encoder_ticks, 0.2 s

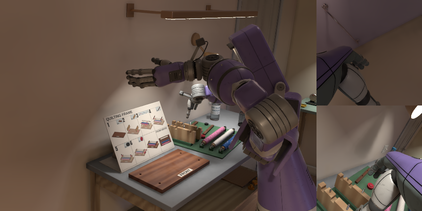R joints 101 69 -87 106 36 -100 113, 501 -461 206, 27 -20 -94, 19 -95 25, 77, tips 15 1 124, 21 92 126, 4 93 125, -12 93 122. L joints 34 123 24 132 -112 69 0, 407 301 589, 96 -27 -1, -26 -93 28, 96, tips 15 12 123, 21 -106 124, 4 -106 125, -13 -107 122. Torso joints 513. Base. Camera -84 1256 805, 39 -87 -30, -90 -42 4
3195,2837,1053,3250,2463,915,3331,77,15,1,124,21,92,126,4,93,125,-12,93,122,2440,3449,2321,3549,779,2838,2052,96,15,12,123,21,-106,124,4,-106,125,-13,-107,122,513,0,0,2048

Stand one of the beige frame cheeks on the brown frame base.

3174,2743,1071,3059,2546,889,3335,56,15,13,124,21,81,126,4,81,125,-12,81,122,2440,3449,2320,3549,779,2838,2052,96,15,12,123,21,-106,124,4,-106,125,-13,-107,122,513,0,0,2048
